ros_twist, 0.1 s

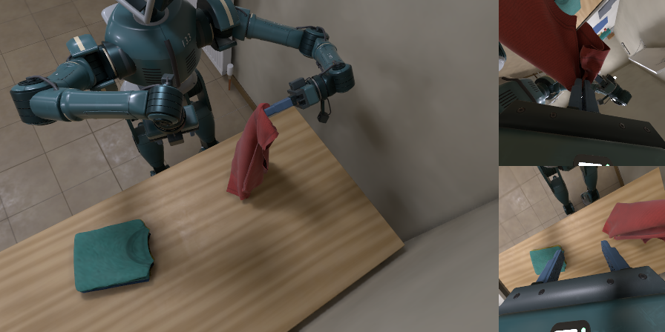R 416 -119 1279, -24 10 -96, 23 97 4, 70. L 467 126 1278, -16 -95 -27, 58 -31 76, 4. Base. Camera 846 -243 2010, -33 29 -90, 53 85 8

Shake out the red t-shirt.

right_twist: {linear: {x: -0.006, y: -0.039, z: -0.017}, angular: {x: 0.00, y: 0.22, z: -0.34}}
right_gripper: {position: 0.070}
left_twist: {linear: {x: -0.001, y: -0.002, z: 0.025}, angular: {x: 0.02, y: -0.61, z: -0.11}}
left_gripper: {position: 0.001}
cmd_vel: {linear: {x: 0.000, y: 0.000}, angular: {z: 0.00}}
